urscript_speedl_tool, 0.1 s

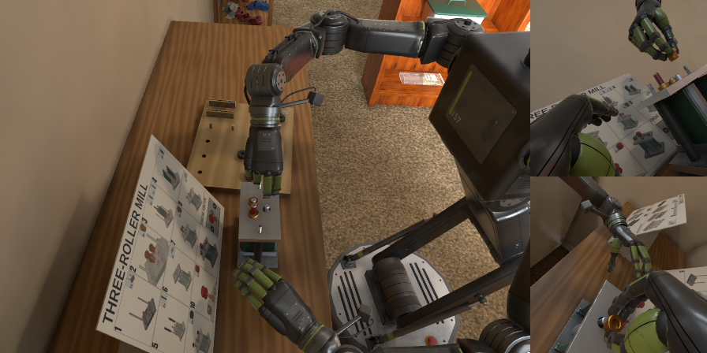R 43 635 543, 0 100 0, 3 0 -100, 15, tips 15 31 124, 23 61 125, 6 62 125, -10 43 56, -22 42 51. L 29 733 357, -54 60 59, 48 80 -36, 96, tips 15 12 123, 21 -106 124, 4 -106 125, -13 -107 122, -28 -104 102. Base. Camera 839, 4 74 67, 100 -5 0

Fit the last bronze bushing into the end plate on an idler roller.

speedl(in_tool([-0.001, 0.030, 0.088, 0.00, 0.00, 0.00]), a=5) # right
rq_move(255) # right
set_thumb([0.000, 0.000, 0.000]) # right
set_index([0.000, 0.000, 0.000]) # right
set_middle([0.000, 0.000, 0.000]) # right
set_ring([0.000, 0.000, 0.000]) # right
set_little([0.000, 0.000, 0.000]) # right
speedl(in_tool([-0.003, 0.003, -0.003, 0.00, 0.00, 0.00]), a=5) # left
rq_move(0) # left
set_thumb([0.000, 0.000, 0.000]) # left
set_index([0.000, 0.000, 0.000]) # left
set_middle([0.000, 0.000, 0.000]) # left
set_ring([0.000, 0.000, 0.000]) # left
set_little([0.000, 0.000, 0.000]) # left
set_base([0.000, 0.000, 0.00])
